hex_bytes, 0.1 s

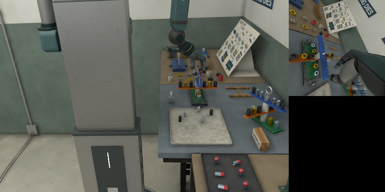R 245 507 1181, 13 97 -21, 85 0 53, 11, tips 15 28 124, 15 66 125, 7 42 72. Base. Camera 662, -2 46 89, 100 4 0

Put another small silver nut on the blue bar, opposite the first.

73A77389982481589FE3580080080080080080080B80B80E800800800
